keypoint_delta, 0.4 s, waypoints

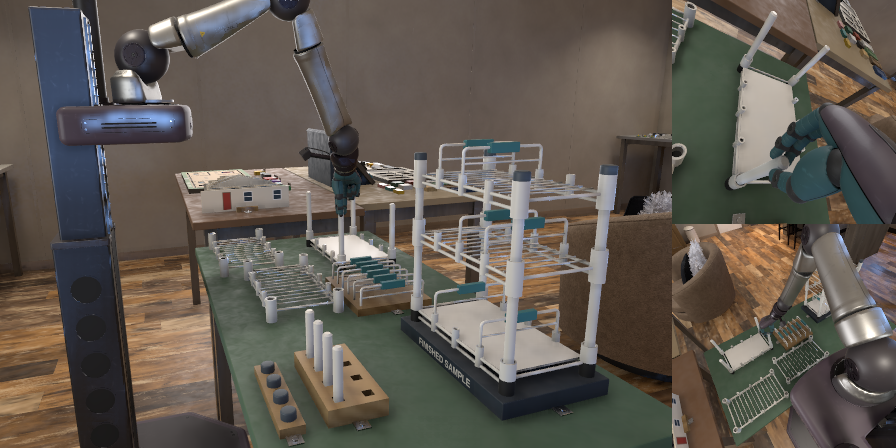R 10 298 1421, -1 100 2, 7 -2 100, 8, tips 14 33 124, 24 56 126, 6 56 125, -10 43 56, -22 42 51. Base. Camera 481, 0 23 97, 100 1 0

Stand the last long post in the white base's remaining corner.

R500501500500500504500500495t500499500i500500500m500500500r500499500l501500501 B500500500
